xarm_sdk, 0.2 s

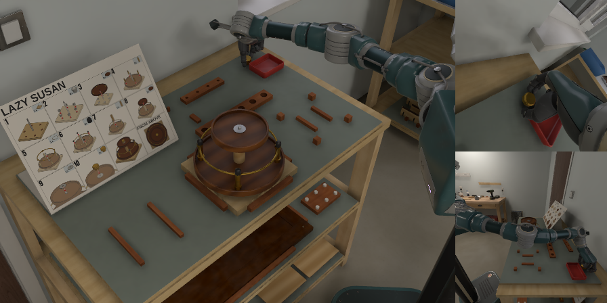R 517 -703 37, -1 0 -100, -25 -97 0, 42, tips 15 18 125, 24 75 126, 7 76 126, -10 40 66, -21 39 59. Base. Camera 507 804 1066, 4 -71 -70, -100 -5 0
arm.set_servo_cartesian([516.6, -703.4, 36.7, 179.8, 0.3, -14.5])
arm.set_gripper_position(375)
arm.move_thumb(14.9, 18.0, 124.5)
arm.move_index(23.9, 75.3, 125.7)
arm.move_middle(6.5, 75.5, 125.5)
arm.move_ring(-9.6, 40.4, 65.9)
arm.move_little(-21.2, 39.3, 59.4)
base.move(0.0, 0.0, 0.0)

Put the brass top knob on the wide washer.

arm.set_servo_cartesian([516.3, -703.2, 37.4, 179.8, 0.3, -14.5])
arm.set_gripper_position(289)
arm.move_thumb(14.9, 22.3, 124.5)
arm.move_index(23.9, 69.3, 125.7)
arm.move_middle(6.5, 71.4, 125.5)
arm.move_little(-21.4, 39.7, 58.9)
base.move(0.1, 0.0, 0.0)
